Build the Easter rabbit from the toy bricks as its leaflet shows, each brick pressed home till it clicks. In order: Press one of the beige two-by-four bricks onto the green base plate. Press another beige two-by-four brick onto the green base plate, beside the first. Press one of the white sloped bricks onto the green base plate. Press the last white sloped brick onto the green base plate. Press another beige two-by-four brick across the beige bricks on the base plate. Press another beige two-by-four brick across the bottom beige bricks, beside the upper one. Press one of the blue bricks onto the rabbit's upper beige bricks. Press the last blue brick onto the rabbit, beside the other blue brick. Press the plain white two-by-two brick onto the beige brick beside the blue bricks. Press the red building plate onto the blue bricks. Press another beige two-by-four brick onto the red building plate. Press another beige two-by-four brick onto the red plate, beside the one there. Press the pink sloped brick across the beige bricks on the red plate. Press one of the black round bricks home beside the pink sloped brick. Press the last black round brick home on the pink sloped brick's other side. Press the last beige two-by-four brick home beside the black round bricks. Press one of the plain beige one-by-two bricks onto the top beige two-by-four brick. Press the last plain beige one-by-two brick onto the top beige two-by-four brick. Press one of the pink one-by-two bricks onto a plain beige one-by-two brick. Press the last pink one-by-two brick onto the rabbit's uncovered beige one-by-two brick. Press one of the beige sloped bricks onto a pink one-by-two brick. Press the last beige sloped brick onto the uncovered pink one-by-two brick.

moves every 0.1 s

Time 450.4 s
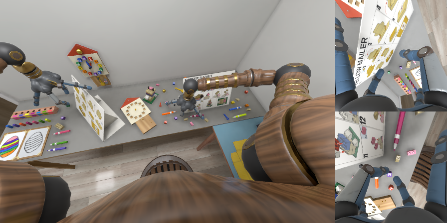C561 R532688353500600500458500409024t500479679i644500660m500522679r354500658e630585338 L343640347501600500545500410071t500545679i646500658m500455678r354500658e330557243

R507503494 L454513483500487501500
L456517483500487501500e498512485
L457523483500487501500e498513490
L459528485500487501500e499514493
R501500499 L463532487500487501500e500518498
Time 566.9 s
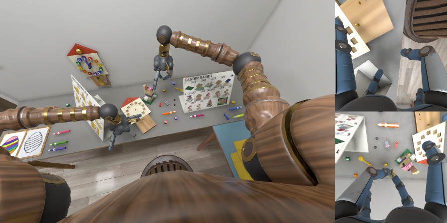C561 R488647400494600502411494546011t500486679i615500677m500516678r384500677e591586358 L430689313500600500585500447080t500549679i643500660m500450679r354500658e340582274

R452512500e456503511
R456513500e458501509
R462514500
R469516500
R476518501e473513500
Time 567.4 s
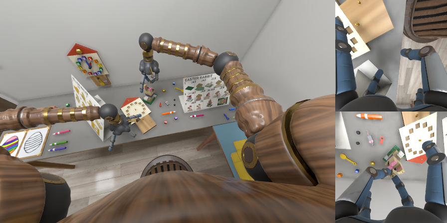C561 R466656401494600502411494546011t500486679i615500677m500516678r384500677e570589362 L430689313500600500585500447080t500549679i643500660m500450679r354500658e340582274

R486519500e482518497
R495520499e492517496
R500517499e495510498
R502514499
R502507499
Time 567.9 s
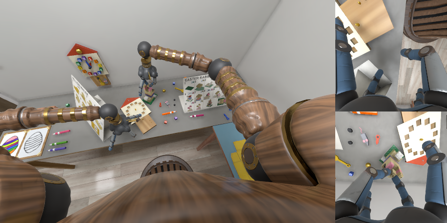C561 R463665400493600502411493546011t500486679i615500677m500516678r384500677e565596361 L430689312500600500585500447080t500549679i643500660m500450679r354500658e340583274

hold
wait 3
R502499499
R503500500
hold
hold
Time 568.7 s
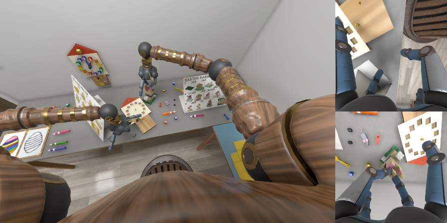C561 R464666401493600502411493546011t500486679i615500677m500516678r384500677e566596360 L430689313500600500585500447080t500549679i643500660m500450679r354500658e340583274

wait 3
Rt500509495m500490495
hold
hold
R501503498500501499500
R501507498500502499500
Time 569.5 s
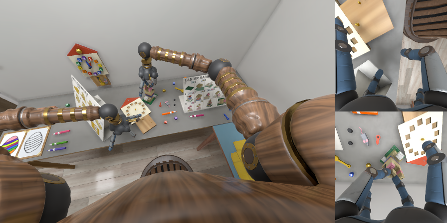C561 R464666401494600502412493546011t500486679i615500677m500516679r384500677e565596360 L430689313500600500585500447080t500549679i643500660m500450679r354500658e340583274

R501509498
R501509499500501500500
R501507499
R501504499
R502503499501500500500
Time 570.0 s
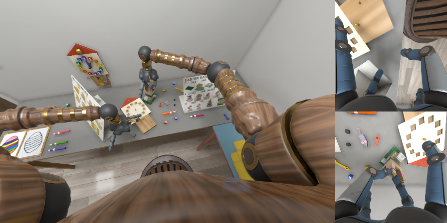C561 R463671401494600502412494548011t500486679i615500677m500516679r384500677e564599360 L430689313500600500585500447080t500549679i643500660m500450679r354500658e340583274

R502502499
R501502499
R501502499
R501503499
R501504499
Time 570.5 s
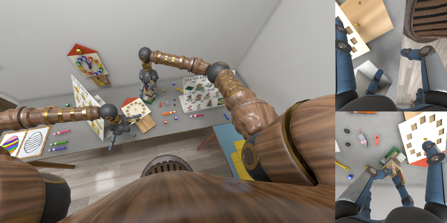C561 R463672401494600503412494548011t500486678i615500677m501516679r384500677e564600359 L430689313500600500585500447080t500549679i643500660m500450679r354500658e340583274

R501505499
R502505499
R502505499
R501505499
R501505499
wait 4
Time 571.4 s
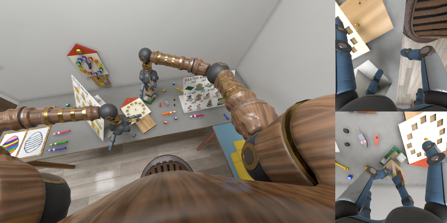C561 R463673401494600503412493548010t500486678i615500677m501516678r384500677e564600360 L430689313500600500585500447080t500549679i643500660m500450679r354500658e340583275

R501502499
R501499499t500506497m499492496
R501499499t500502499m500497499
Rt500500499m500501500
Rt500499500
Rt500499499m500502499
Rt500498500m500502500
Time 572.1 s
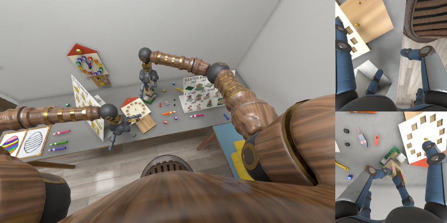C561 R464673401495600503412494548015t500484678i615500677m500518678r384500677e564600359 L430689313500600500585500447080t500549679i643500660m500450679r354500658e340583274

Rt500496500m500504500
hold
Rt500497500i514500493m500502500r486500493
Rt500498500i520500489r483500491
R501498499t500498500i520500488r483500490
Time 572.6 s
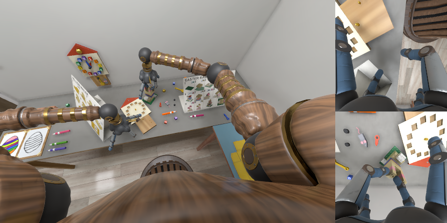C561 R464673400495600503412494548022t500480678i627500672m500521678r373500672e565600359 L430689313500600500585500447080t500549679i643500660m500450679r354500658e340582274

R501492499i516500489r488500491e498493503
R502484498t500496500i511500491m500503500r490500492
R507479493t500491500i507500494m500509500r490500492
R512478485t500487500i503500497m500514500r492500493
R520482475t500484501i503500497m500517501
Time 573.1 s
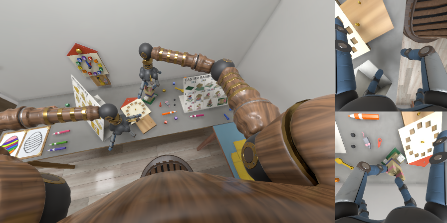C561 R467663396494600504412493548044t500468678i641500662m500531678r356500659e569596360 L430689312501600500585500447080t500549679i643500660m500450679r354500658e340582274

R527488468t500485501m500516501e530502495
R529493465r495500496e532504493
R529496465t500496500i503500497r495500496e530507491
R526498467i503500497e526507491
R523498471i503500497e523505492
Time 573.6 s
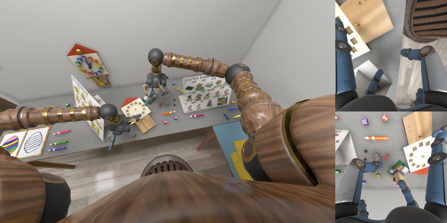C561 R482661378494600504412493548069t500456679i638500664m500545679r354500658e587599356 L430689313500600500585500447080t500549679i643500660m500450679r354500658e340582274

R521498475i504500497e519503493
R518499479
R514499483
R511499487i505500496
R506499492i505500496
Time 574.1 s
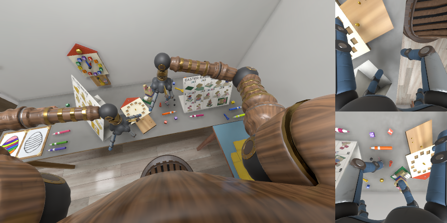C561 R490660369494600504412493548069t500456679i643500660m500545679r354500658e596601352 L430689313500600500585500447080t500549679i643500660m500450679r354500658e340582274

Ri504500496
hold
Ri503500497
hold
hold
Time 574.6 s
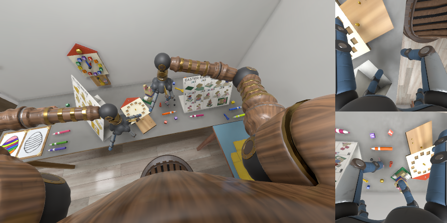C561 R490660369495600503412494548070t500456679i643500660m500545679r354500658e596601352 L430689313500600500585500447080t500549679i643500660m500450679r354500658e340582274

hold
hold
hold
hold
hold
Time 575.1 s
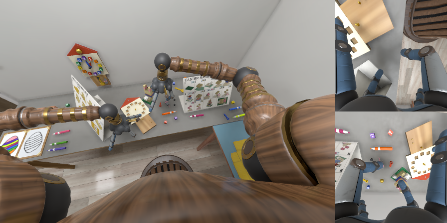C561 R490660369495600503412494548070t500456679i644500660m500545679r354500658e596601352 L430689313500600500585500447080t500549679i643500660m500450679r354500658e340582274

done
